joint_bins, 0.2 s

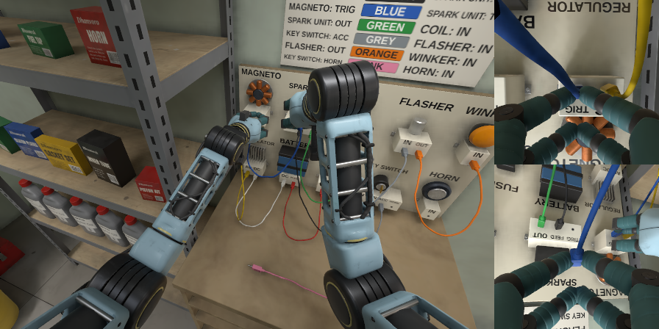R joints 45 -11 -15 109 -12 -104 -80, 595 -117 1200, 79 0 -61, 0 100 0, 5, tips 18 -10 130, 19 11 130, -19 4 130, -19 -4 129. L joints 46 -8 -26 69 0 -40 -76, 733 -23 1108, 91 -33 -27, 34 94 0, 1, tips 19 9 129, 19 -8 129, -19 -5 129, -19 7 129. Torso joints 752. Base. Head 0 41. Camera 132 2 1461, 76 0 -65, 0 -100 0

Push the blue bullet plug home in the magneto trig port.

128 128 128 129 128 127 128 0 128 128 128 128 128 128 128 128 128 128 128 128 124 129 128 136 128 124 127 27 128 137 129 128 117 131 128 117 131 128 139 131 128 128 128 128 128 128
